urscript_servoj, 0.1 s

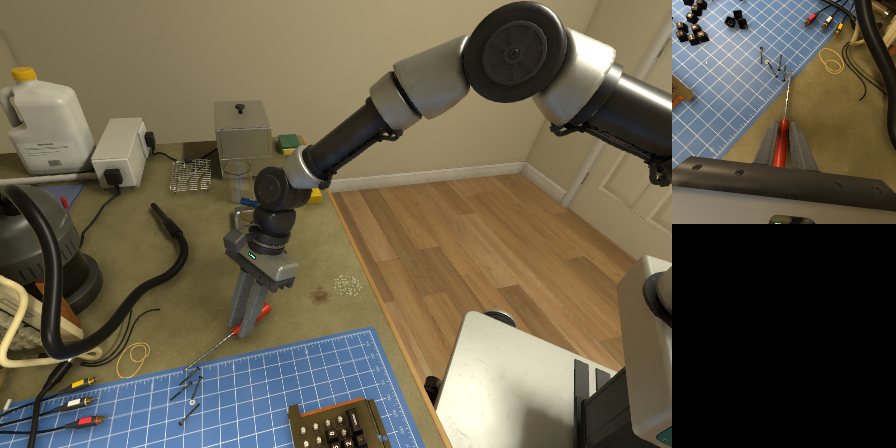R joints -1 68 15 70 16 36 96, 645 221 18, 9 41 -91, 98 -21 0, 21. Torso joints 260. Camera 338 492 582, 34 -70 -63, -87 -48 7
servoj([-0.0232, 1.1947, 0.2702, 1.2155, 0.2810, 0.6230, 1.6753])
rq_move(214)
set_torso([0.260])

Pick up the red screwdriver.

servoj([-0.0238, 1.1897, 0.2688, 1.2227, 0.2842, 0.6169, 1.6817])
rq_move(255)
